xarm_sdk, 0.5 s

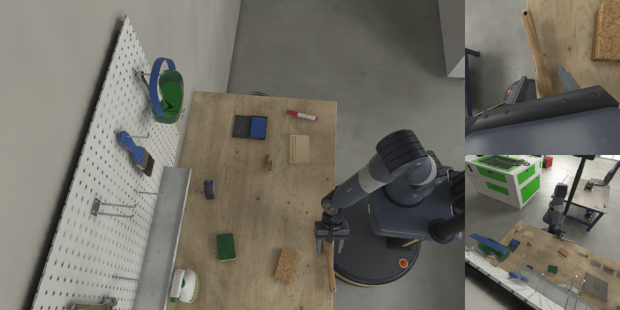R 325 257 944, -7 53 -84, 99 13 0, 62. Camera 556 498 2298, 11 -39 -91, -99 -13 -7
arm.set_servo_cartesian([324.8, 256.8, 944.2, -179.9, -32.3, 97.7])
arm.set_gripper_position(482)

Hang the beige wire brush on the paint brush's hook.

arm.set_servo_cartesian([324.2, 256.8, 935.6, -180.0, -32.3, 97.7])
